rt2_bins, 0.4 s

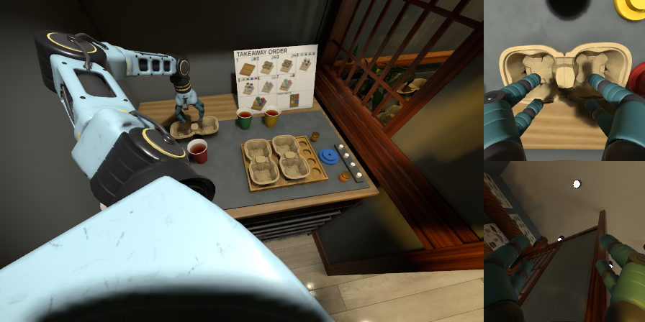R 369 -227 1410, 10 33 94, 4 -94 33, 85, tips 18 -50 131, 19 50 131, -19 50 131, -19 -50 131. L 297 656 970, 0 0 -100, -88 47 0, 56, tips 19 36 131, 19 -36 131, -19 -36 131, -19 36 131. Base. Head 51 55. Camera 97 58 1479, 36 44 -82, 78 -63 0

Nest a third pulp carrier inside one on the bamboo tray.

0 128 128 128 128 128 128 61 128 128 128 128 128 128 128 128 128 128 128 128 128 129 86 128 128 131 128 128 128 128 128 128 128 128 128 128 128 128 128 128 128 128 128 128
